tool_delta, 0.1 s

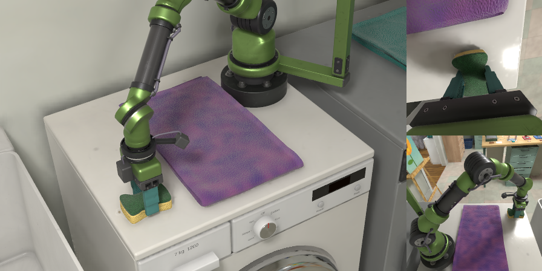R -167 944 1033, 0 100 0, 49 0 -87, 47. Camera 966, -3 60 80, 100 5 0

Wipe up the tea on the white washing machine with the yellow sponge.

R498534502499500500498
